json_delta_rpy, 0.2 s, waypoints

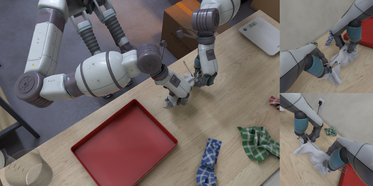R 762 -72 931, -6 8 -100, 93 38 -2, 0, tips 24 50 153, 29 69 155, 6 62 154. L 756 57 933, -3 -9 -100, -98 21 1, 0, tips 23 -52 152, 29 -73 154, 6 -65 154. Base. Camera 1069 -467 1790, -41 29 -87, 58 82 0

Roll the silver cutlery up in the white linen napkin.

{"right": {"position": {"x": 2.0, "y": 1.2, "z": -9.7}, "rotation": {"roll": 0.1, "pitch": -0.1, "yaw": 0.0}, "thumb": {"thumb_x": -0.9, "thumb_y": 10.3, "thumb_z": -3.3}, "index": {"index_x": -0.2, "index_y": -8.5, "index_z": -2.7}, "middle": {"middle_x": 0.3, "middle_y": -3.1, "middle_z": -1.6}}, "left": {"position": {"x": 2.4, "y": 2.1, "z": -11.2}, "thumb": {"thumb_x": -0.2, "thumb_y": -8.8, "thumb_z": -3.0}, "index": {"index_x": -0.1, "index_y": 5.8, "index_z": -1.8}, "middle": {"middle_x": 0.4, "middle_y": 3.1, "middle_z": -1.4}}}
